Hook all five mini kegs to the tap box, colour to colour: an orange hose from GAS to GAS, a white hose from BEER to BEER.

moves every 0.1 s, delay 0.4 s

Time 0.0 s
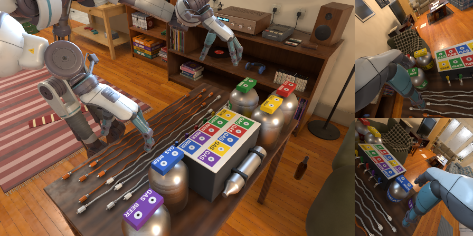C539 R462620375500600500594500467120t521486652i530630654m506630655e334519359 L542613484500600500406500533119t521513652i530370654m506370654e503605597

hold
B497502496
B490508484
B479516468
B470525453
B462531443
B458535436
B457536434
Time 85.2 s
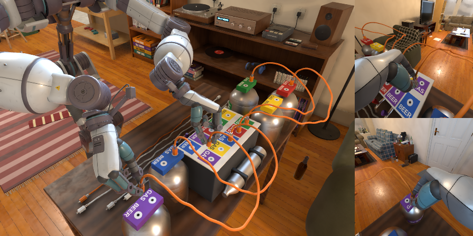C539 R474630341549587496485504401000t521544653i524574656m509556578e338569394 L524641394509586450401501484001t521456653i524426655m509444577e497601531

hold
hold
hold
hold
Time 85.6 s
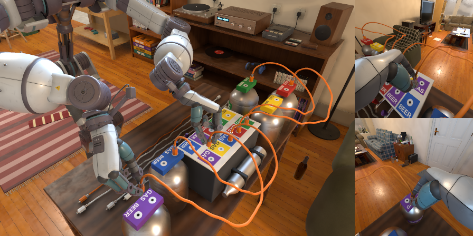C539 R474630341549587496485504401000t521544653i524574656m509556578e338569394 L524641394509586450401501484001t521456653i524426655m509444578e497601531

hold
R507503501498500497500t503519494i503480493 L499503491497500498500t502485495i503516494
R514506501497500495500t503520493i504479492 L499506483495500497500t502483495i503517494
R515509501497500495500t503523492i504476491 L498509481495501497500t502481494i503520493
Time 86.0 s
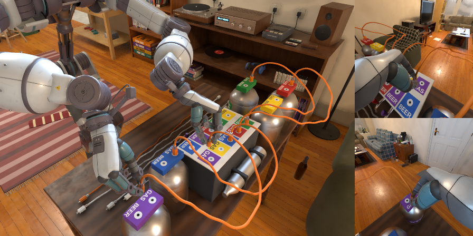C539 R474630341549587496485504401000t521544653i524574656m509556578e338569394 L524641394509586450401501484001t521456653i524426655m509444578e497601531

R512508499498501495500t503521493i503478492 L500508485496501497500t503482494i503519493
R507507499 L502508492t503483494i503518494
R503505498499500499500 L503506498
L502503500
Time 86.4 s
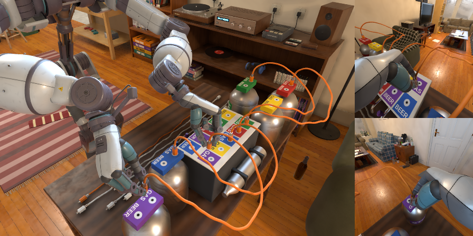C539 R478632341553584493485502401000t520544653i524573656m509556578e341572395 L524643388511583446401503484001t520456653i524426655m509444578e494603528

hold
hold
hold
hold
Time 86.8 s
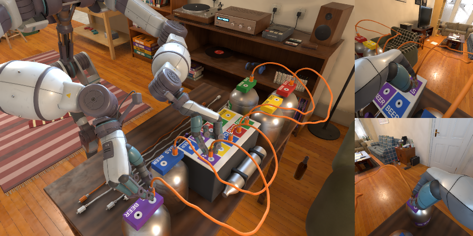C539 R480634340555583492484501401000t520544653i524574656m509556578e342573395 L525645386512582444401504485000t521455653i524426655m509444578e492604527

hold
R500500500
hold
hold
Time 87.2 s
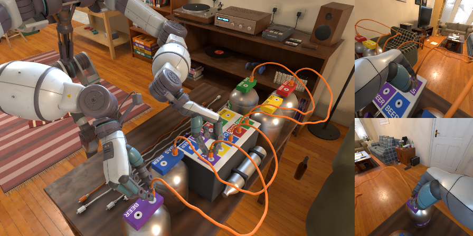C539 R480634340555583492484501401000t520544653i524574656m509556578e342573395 L525646386512582444401504485000t521455653i524426655m509444578e492604527

hold
hold
R500502500 L501501500
R500504499 L502503500
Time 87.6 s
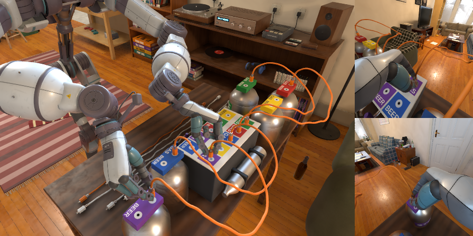C539 R480634340555583492484501401000t520544653i524574656m509556578e342573395 L525646386512582444401504485000t521455653i524426655m509444578e492604527

R500505498 L503504500
R500504497 L503504500
R500504498 L502504500
R501506499 L500505499
R501507500t504525491i505475491 L500507499e500499498
R501508499t504529489i505471488e503499500 L501508499t502480493i504522492
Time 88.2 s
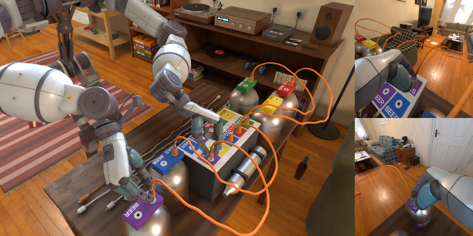C539 R480635339555583492484501401000t520544653i524574656m509556578e342574395 L526647386512582444401504485000t521455653i524426655m509444578e492605527

R501508499t505533486i506467485 L501507499t502476491i505526489
Rt505536484i503463482 Lt502472489i505530487
Rt507539481i504460479 Lt503468486i505533484
Rt508540480i507458478 Lt504465484i504536482
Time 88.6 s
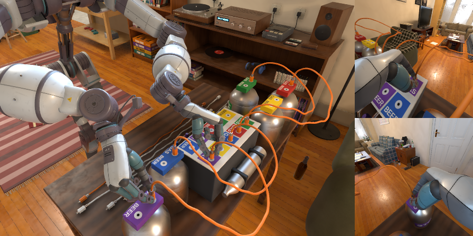C539 R480636339556583492484501401000t521545653i526574656m509556578e343575395 L526648386512582444401504484000t521455652i524426655m509444578e492604527

Rt508540481 Lt506463483i505538481
hold
hold
hold
